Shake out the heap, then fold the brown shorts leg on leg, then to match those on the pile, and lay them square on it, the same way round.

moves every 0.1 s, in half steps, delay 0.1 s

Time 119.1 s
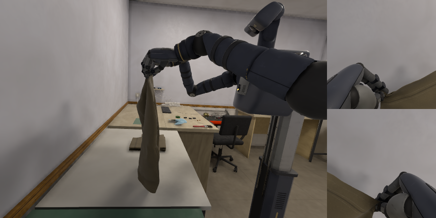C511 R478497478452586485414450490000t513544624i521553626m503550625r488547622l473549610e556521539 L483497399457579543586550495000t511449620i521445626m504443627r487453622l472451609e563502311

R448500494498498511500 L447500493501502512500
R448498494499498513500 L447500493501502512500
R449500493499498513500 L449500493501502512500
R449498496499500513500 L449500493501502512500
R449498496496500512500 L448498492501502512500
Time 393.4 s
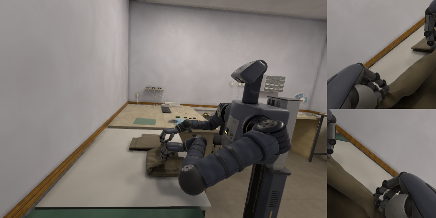C511 R507613497456588482415453476000t522549620i528560626m505553623r487552622l473554609e613594561 L510614451455588514587547485000t516447619i525440627m503447625r487451621l473450609e529583363

R514530500r500499500 L517532500501500504500
R512524499499500503500t498523487 L512524499
R508516502 L507516500501500502500
R506512501 L504510499
Rm500494497
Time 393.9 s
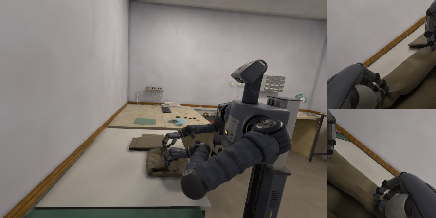C511 R511620497454587482416451476000t522549620i528560626m504553623r487551622l473553609e619596558 L514620451452587515585550485000t516447619i525440627m503447625r487451621l473450609e531588364

Rl500499500
Ri492477490
R500500500498500501500r500499500
Ri491477491
Ri488479492 L500500500
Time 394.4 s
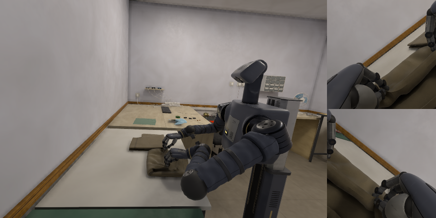C511 R511620497454587481417450476000t519553619i531557625m504550622r487551622l473552609e619596558 L514620451452587515586550485000t516447619i525440627m503447625r487451621l473450609e531588364

Rm501496498
Rr500499500l500499500
Rt503516490i493477490m501495498 L499500498498500501500
hold
L501500497
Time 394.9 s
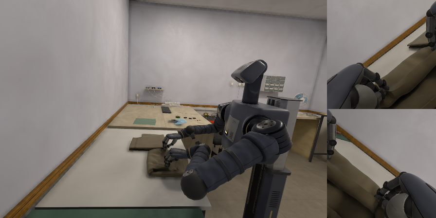C511 R511620497454586481417450476000t517556618i527559627m504551623r487550622l473551609e619596558 L513620452452586515585550485000t516447619i525440627m503447625r487451621l473450609e531588364

Rt502516490
Ri491480491m500496498
R499498503t503511494
Ri493486493
Ri495493497
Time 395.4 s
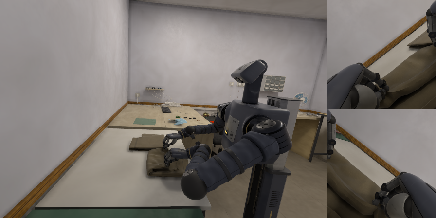C511 R511620497454587481417450476000t516563614i524545622m504548622r487549622l473551609e619596558 L513621451452586515585550485000t516447619i525440627m503447625r487451621l473450609e531588364

Rm501496499r500499500l500499500
Ri496492496
Ri498488494
Rr500499500l500499500
Rt504508495
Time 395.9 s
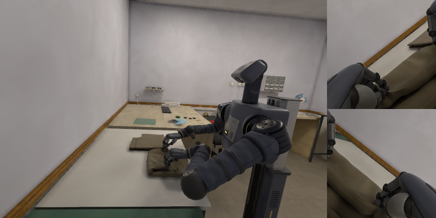C511 R511620497454587481417450476000t514564614i521547623m504549623r487548622l473550609e619596558 L514621451452586515585550485000t516447619i525440627m503447625r487451621l473450609e531588364

hold
Rt505508495i499488494
Rm501495497
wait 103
R510506500500498500500 L506508501500502500500
R517512500500496500500m501495498 L510516500t503480488i494525489
R514508500t503499500i499494497m500499499r500503500l500503500 L507512500500502500500t502488494i495520492m502505497r500497501l499497500
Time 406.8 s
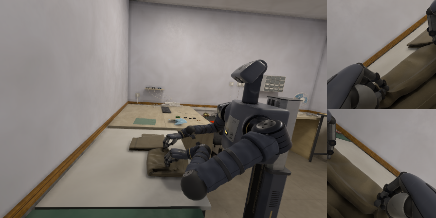C511 R513622497454587480417450475000t514564614i521546622m504549623r487548622l473550609e621595559 L514622451452586515585550484000t516447619i526440627m503447625r487451621l473450609e531589364

Rt502484507i500503501m500504501r500507500l499507500 L503502501t500504501i496510496m502499499r500493501l499493500
R500496500t501470510i500513502m499515502r500516500l499514501 L500496500t498522505i495495499m501489501r500484500l499487500
R500494500t501472511i500511503m500508503r500508500l500506500 L500492500t498518505i496503498m501495501r500493500l500494500
R500492500t501470510i501515502m500515503r500512500l501511500 L500492500t498529505i496495498m501487501r500490500l500489500e494490502
R500490500t501470511i501513503m500509503r500501500l501503499 L500490500t499511502i498498499m500496500r500498500l501496500
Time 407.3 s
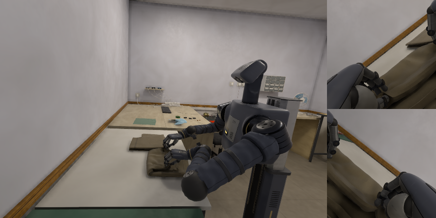C511 R513620497454587480417450475000t514562613i521548621m503553622r487563622l472563610e621594559 L515621451452586516585550484018t515470625i521438625m504437626r487438622l472437609e531588364

R496480501t500466511i501520504m500517503r500509500l501508500 L497480499t500511500i499490500m500491500r500491500l500489500
R490472500r500507500l500508500 L492470498t500504500r500493500
R484462498t501467511i501521505 L483462497i501495500
R481460496t503474507i499514502m501507501 L479460497t500501500
R486472497 L486474500
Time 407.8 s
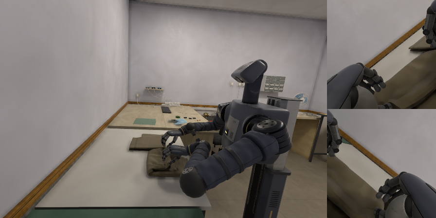C511 R510612497454587480417450475027t515527624i522569625m504569625r487570622l473572610e616592562 L511613451452586516585550484031t515477625i521431625m504430626r487430622l472428609e529584363

hold
Rt500498500 L500498500
hold
Rl500501500 Li500499500r500499500l500499500
R497500499501498497500 L500500500501500497500e494492499
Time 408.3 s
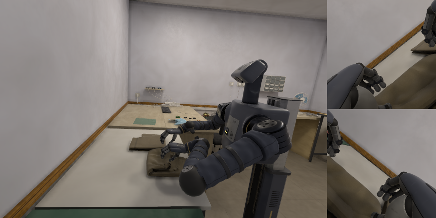C511 R510611497454587480417450475031t515524625i521570625m504570626r487571622l473572610e615591562 L511612451452586516585550484031t515477625i521430625m504430626r487430622l472428609e529583363

R496500501503498493500t500498500i500502500m500502500r500502500l500502500 L497500499500500493500t500502500i500498500m500498500r500498500l500498500
R493500500505498487500 L496500498498502487500i500498500
R491498497505496482500t500496500i500503500m500503500r500503500l500503500 L495498496497502481500t500504500i500497500m500496500r500497500l500496500
R489498495506496477500i500503500m500503500r500503500l500503500 L492498496495500475500i500497500r500497500
R489500498509496470500t500497500i500503500m500503500r500503500l500503500 L491500497495500472500t500503500i500497500m500497500r500497500l500497500
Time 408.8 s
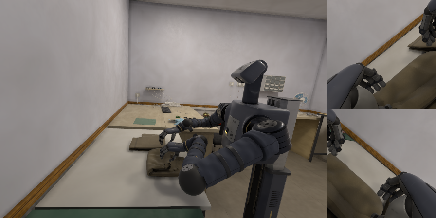C511 R508612496467593483412463471038t515521625i521573625m504573626r487574622l472576610e605587565 L510612450465593514591537482038t515480625i521427625m504427626r487426622l472424609e528581361

R490500500510494469500t500496500i500504500m500504500r500504500l500504500 L492500496496502469500t500503500i500496500m500497500r500496500l500497500
R489500498509494470500 L492500496495502467500t500503500m500497500l500497500
R492500496509494470500t500496500i500504500m500504500r500504500l500504500 L493500497495502467500t501504500i500496500m500496500r500496500l501496500e493482497
R492500496509494470500t500497500 L493500497494502470500
R493502497509494470500t500495500i500504500m500504500r500504500l500504500 L493502497494502470500t500505500i500496500m500496500r500496500l500496500
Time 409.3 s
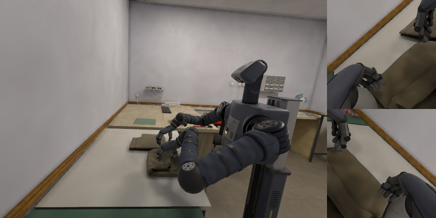C511 R507612496496599490407492464048t515516625i521578625m504578626r487579622l472581610e588586563 L509613449494599510598508479048t515484625i521422625m504422626r487421622l473419609e527577360

R493504497509494470500t500497500 L494504499496500469500t500503500
R493504497509494470500t500495500i500505500m500504500r500505500l500505500 L494504499496500469500t500505500i500495500m500495500r500495500l500496500
R493506497509496470500i500503500r500503500l500503500 L494504499496502469500t500503500i500497500m500497500r500497500
R496506498508496473500t500496500i500504500m500504500r500504500l500503500 L496504501495502472500t500505500i500496500m500496500r500496500
R496510498508496476500t500497500l500502500 L498508501496502476500t500503500l500497500
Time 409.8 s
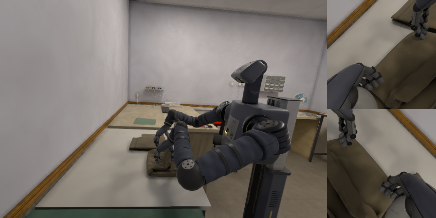C511 R506614496524597499411521460058t515510625i521584625m504583626r487584622l472587610e573587557 L509614449523597505595479479058t515490625i521416625m504416626r487416622l473414609e526576361

R500520500504498485500 L500520500498500487500
R503532501 L503532501499500496500
R507538500 L506538498e506512498
R506536501 L506536498
R504526499 L504528499
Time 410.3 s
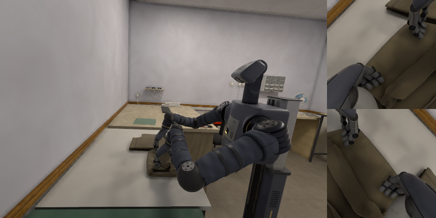C511 R507622496530595501413528459062t515508625i521585625m504585626r487586622l472588610e573590555 L510622449529596504594472479062t515492625i521415625m504415626r487414622l472412609e527579361

R503516501 L503518501
R510508500 L508508502
R516504502 L516502502
R522500500 L523500501
R524500500 L524500500m500500499
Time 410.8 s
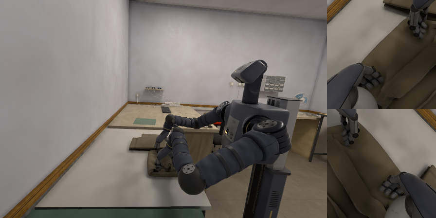C511 R511624496530595501413527459062t515508625i521585625m504585626r487586622l472588610e576590557 L514624449529596504594473479062t515492625i521415625m504414626r487414622l472412609e528581361

R527498501 L527500501
R526498502 L527498501
R517498500 L518498502
hold
R500500500
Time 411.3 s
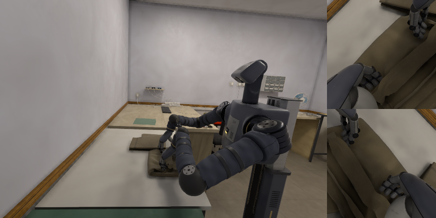C511 R515624496530595501413527460062t515508625i521585625m504586626r487586622l472588610e579589559 L518624450529596504594473479062t515492625i521414625m504414625r487414622l472412609e528582362

hold
Lm500500501
R503500501 L502500499
R512498499 L512498499i499500501
R523494501 L523494501
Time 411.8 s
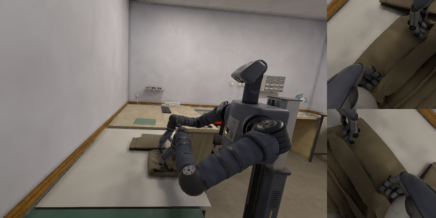C511 R517624496530595501413528459062t515508625i521585625m504585626r487586622l472588610e580588560 L520624450529596504594473479063t515492625i521414626m504414626r487414622l472412609e528582362

R528492503 L530492501i499501500
R531492503 L533492502
R532492500 L533494502
R532494500 L531494503i501500500e497498507
R532498500 L530498501
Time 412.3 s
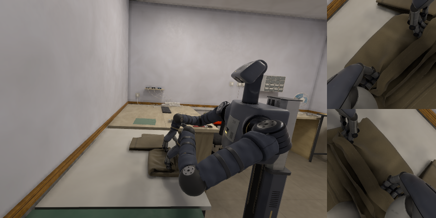C511 R525622497530596501413527460062t515508625i521585625m504585626r487586622l472588610e585585563 L528622450529596504594473479062t515492625i521415626m504414626r487414622l472412609e528583363

R533502502 L533500502
R533504502 L533504502
R531506503 L533508502
R530508501 L530508501
R527508501 L527508501
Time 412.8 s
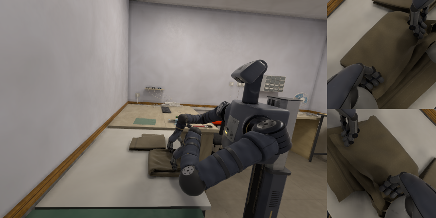C511 R533623497530595501413527460062t515508625i521585625m504585626r487586622l472588610e592581567 L536623451529596504594473479062t515492625i521415626m504414626r487414622l472412609e529585365

R521506503 L520506501m500501499
R513502501 L516502502
R507492500 L507492500r501500500
R502482499 L502482499
R496466501 L496468501
